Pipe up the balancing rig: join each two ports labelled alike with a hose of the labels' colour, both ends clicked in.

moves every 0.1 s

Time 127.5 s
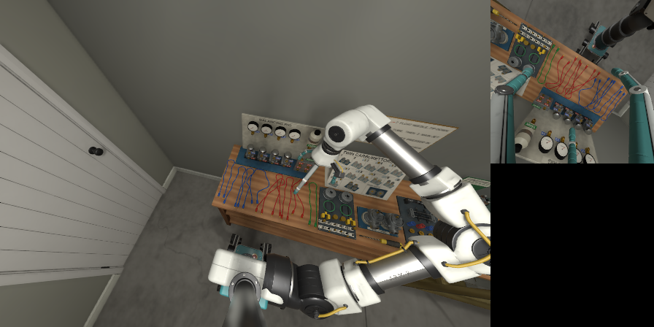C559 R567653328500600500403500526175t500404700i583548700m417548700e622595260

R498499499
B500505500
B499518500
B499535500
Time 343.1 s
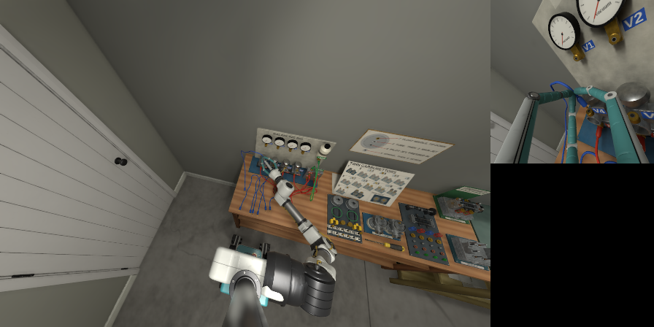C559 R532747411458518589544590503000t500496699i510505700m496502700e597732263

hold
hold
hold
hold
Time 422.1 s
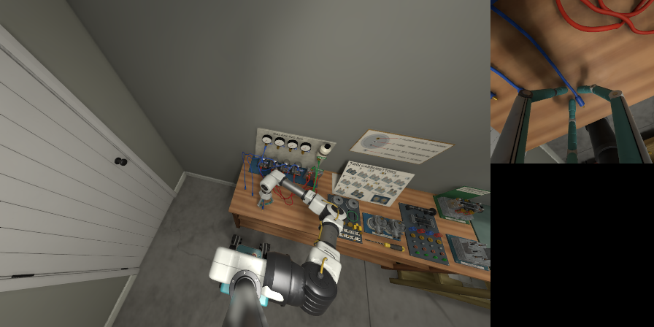C559 R532789341498600491529491405022t500483699i516509700m485509699e605701297

R499506498t500505500i495497500m504498500
R499503499t500505500i495497500m504498500
Rt500505500i495497500m504498500
Rt500505500i495497500m504498500
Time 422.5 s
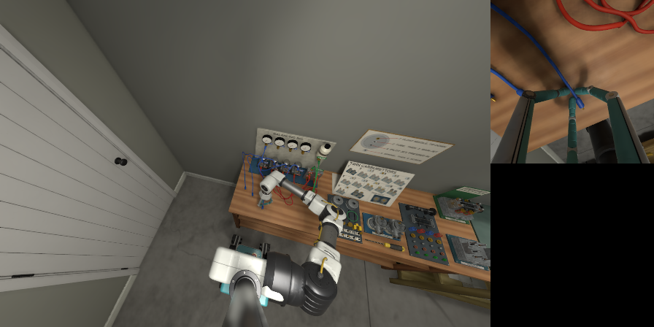C559 R532790341498600491529492405011t500488700i510506700m490506699e605702297

Rt500505500i495497499m504498500
R500501498t500506500i494496499m504498500
Rt500506500i494496499m505497500
Rt500507500i493495499
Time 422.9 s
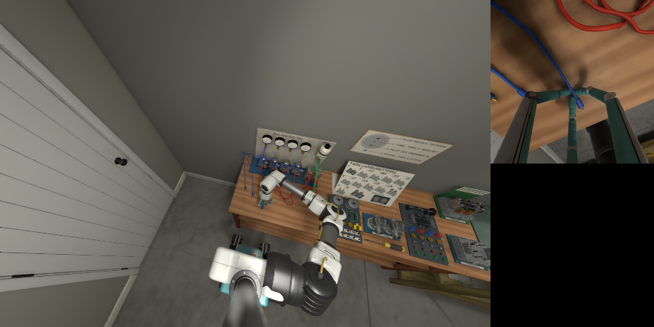C559 R532790341498600491529492405008t500490701i509506701m491506701e605702297

Rt500502499i497497498m507496499
hold
R500499498m508495498
R500494498m507496499
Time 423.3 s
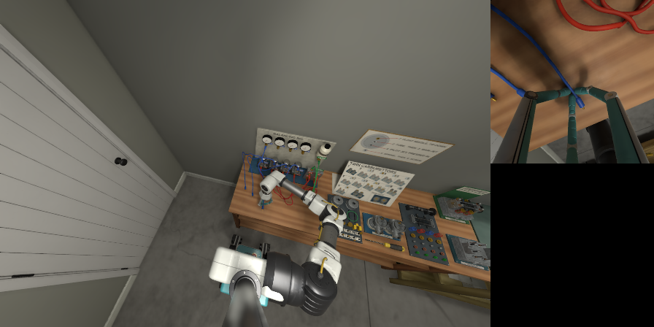C559 R532790341498600491529492405007t500490700i510506701m493504701e605702297

R499487498t500508497i489494496m510495496
R499480499t500515495i481489492m516491492
R498479499t500519492i474486488m523488488
R499482500
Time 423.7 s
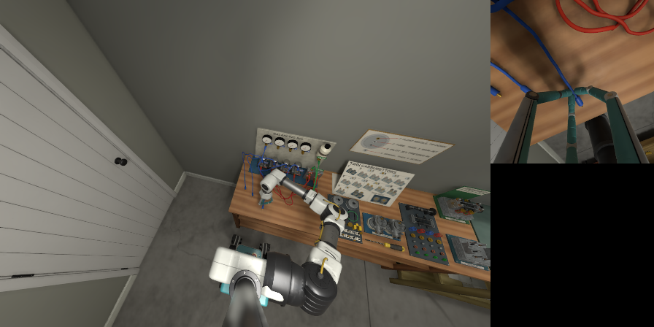C559 R532785341498600491529492405002t500494699i510505700m495501700e606700297

R499488500
hold
hold
hold
hold
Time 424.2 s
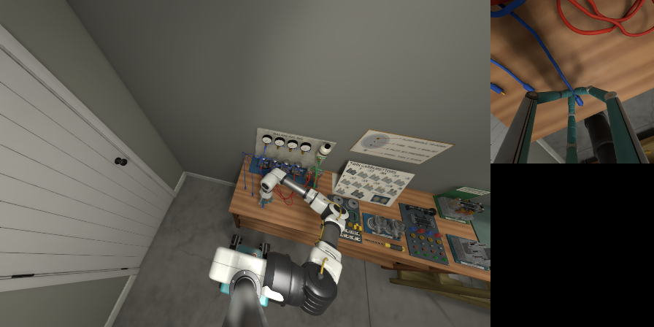C559 R532783341498600491529492405002t500494698i510505700m495501700e606699297

R499495501500503500500t500521491i468482484m530484483
R500490503501507500500t500523490i466481482m532483482
R502480506502513499500
R503472509502519499500m532483481
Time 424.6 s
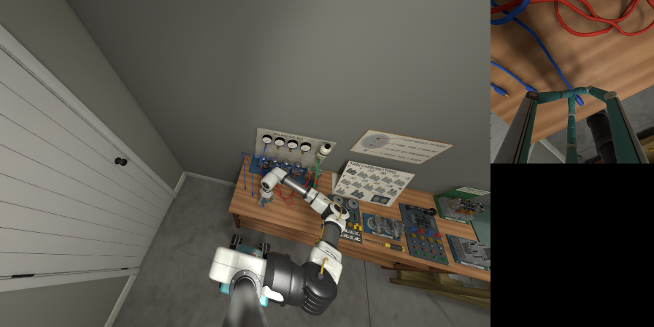C559 R532781342498600492523492403001t500495698i510505700m495501700e607698297

R505460513503527499500i465481482
R506452517503533499500
R507445520504538500500
R507443521504540500500
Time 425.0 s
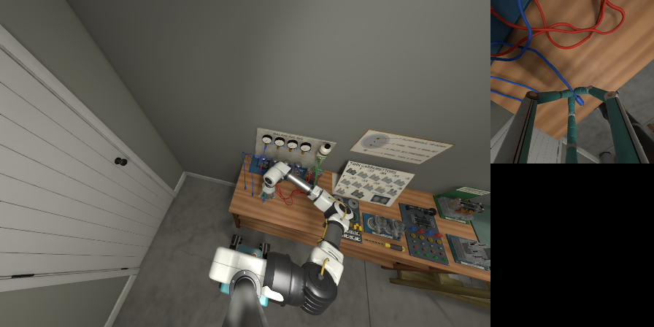C559 R534769346497600495496495400001t500495698i510505700m495501700e609694298

R508444522504541501500
R508448522504541501500
R508455522503542502500
R508462522503542502500
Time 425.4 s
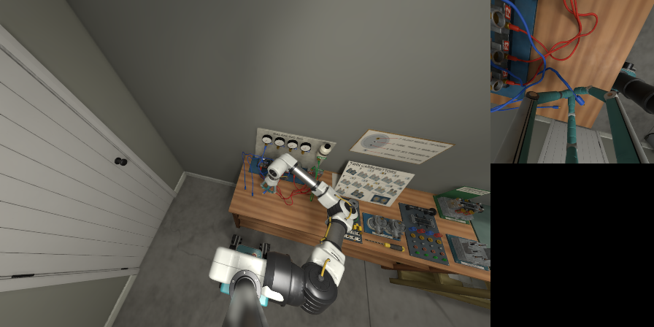C559 R537751355495600503448499414001t500495698i510504700m495501700e611689299

R507470522503542503500
R507475522503541504500
R507479522503541504500
R508480522503541505500
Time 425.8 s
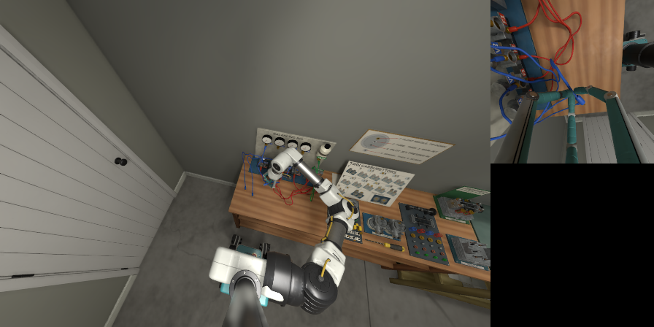C559 R540742362493599508416499446001t500495698i510504700m495501700e611687300

R508481522503542506500
R508481522503542506500
R508481522503542507500
R508482522502541508500
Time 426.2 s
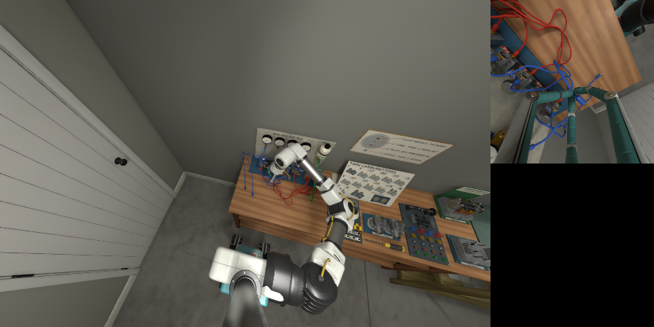C559 R542737369492599514402494483001t500495698i510504700m495501700e611687300

R508482522502541509500
R508483523502541509500
R508484524502541510500
R509486525502540510500
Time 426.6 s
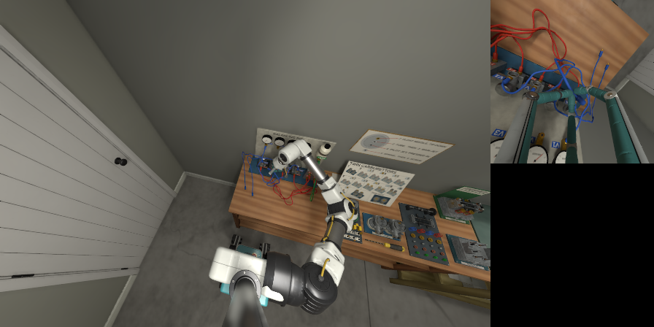C559 R546731378490597521407483532001t500495698i510504700m495501700e610688300

R510489528502540511500
R510492529501539511500
R510495528501537511500
R508496527501533511500e478527502
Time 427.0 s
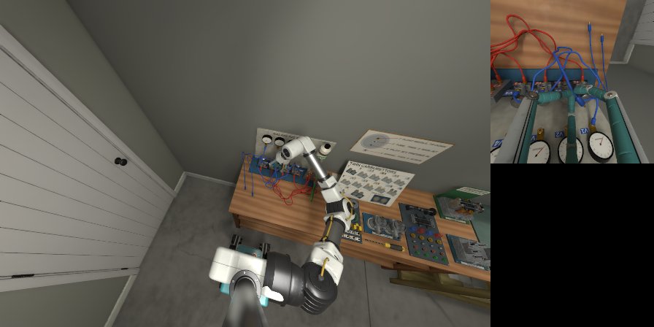C559 R549728387488596527432473568001t500495698i511504700m496501700e608689301

R508498527502530510500e460547502
R508502527501528510500e444558503
R509508527501526509500e443551503
R510512526500522507500e451536503
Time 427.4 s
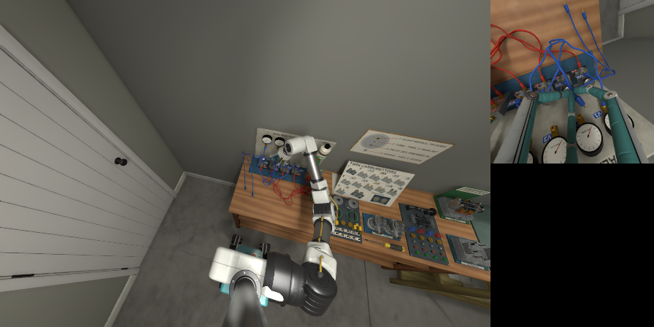C559 R552728397486594532460465585001t500495698i511504700m496501700e594703303

R509515523500517505500e464522503
R506514519500511503500e477512503
R504513515500507502500e487505503
R502509511501505501500m531484482e493502502
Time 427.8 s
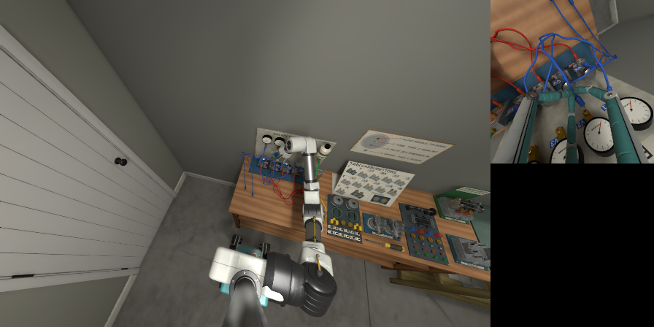C559 R555733404486593533475464590001t500495698i511504700m496501700e585709303

R501506507e496501501
hold
hold
hold
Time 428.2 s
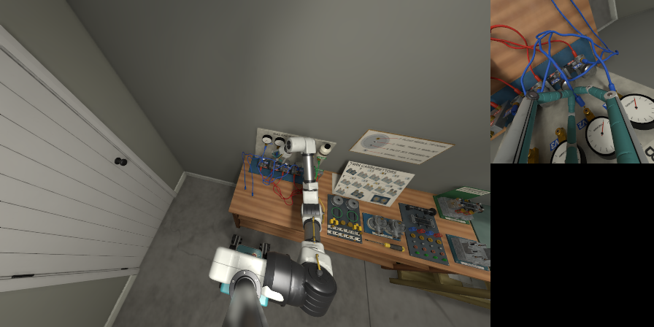C559 R555735406487593534478464590001t500495698i511504700m496501700e584710304

hold
R499499502500500500500
R500500505
R501500509
R502501510
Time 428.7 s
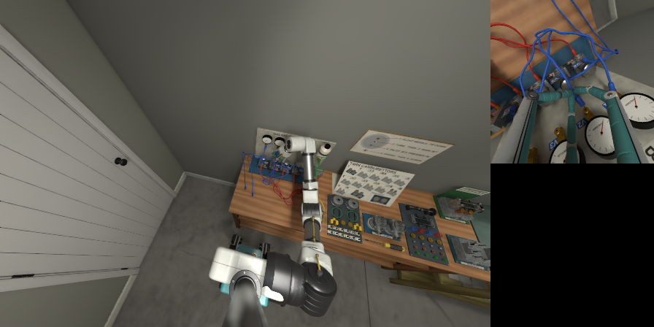C559 R556735407487593534478463590001t500495698i511504700m496501700e583709304

R502501509
R501501507
R500501505
R500501504
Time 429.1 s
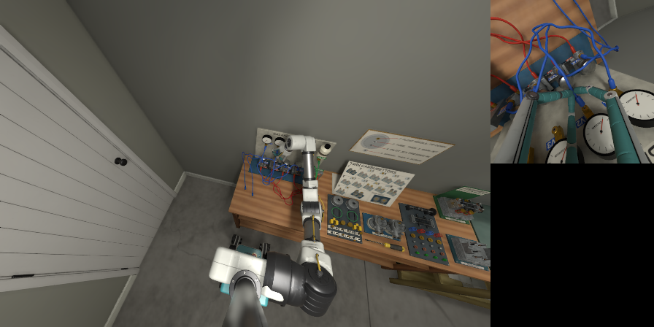C559 R557736410487593534478463590001t500495698i511504700m496501700e583708306

R500502503
R500502503
R500502503
R500501503
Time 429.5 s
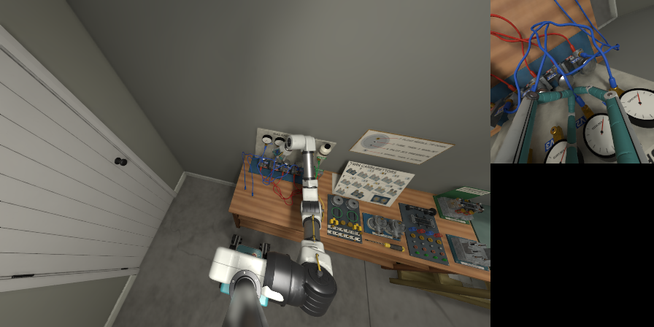C559 R557737411487593534478463590001t500495698i511504700m496501700e583707306

R499500503
R499498503
R499496503
R499494503
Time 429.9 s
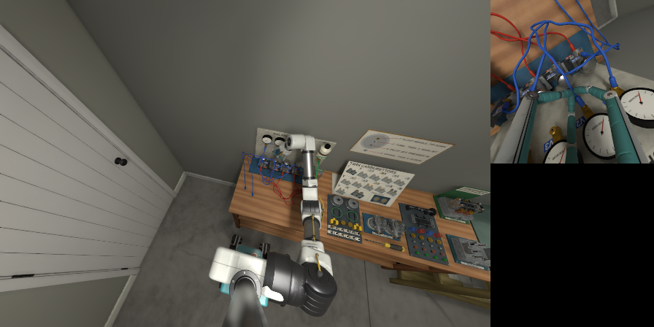C559 R557737412487593534478464590001t500495698i511503700m496500700e582706307

R499492504
R499491505
R499492505
R500493505
